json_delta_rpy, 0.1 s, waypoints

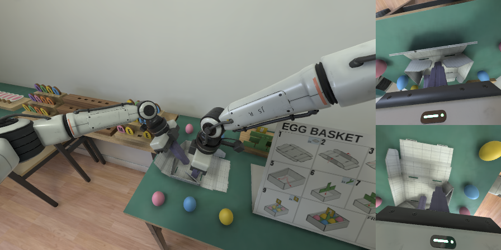R 438 44 29, 3 17 -99, -99 12 -1, 0. L 494 91 19, -6 -51 -86, 99 -12 0, 0. Base. Camera 150 16 505, 75 14 -64, 19 -98 0

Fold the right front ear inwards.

{"right": {"position": {"x": -3.9, "y": 4.2, "z": -6.5}, "rotation": {"roll": 1.7, "pitch": 0.1, "yaw": 0.0}}, "left": {"position": {"x": -0.3, "y": 0.3, "z": -20.9}, "rotation": {"roll": 1.1, "pitch": 0.1, "yaw": -0.1}}, "base": {"forward": -0.1, "left": -0.1, "turn_left": 0.0}}
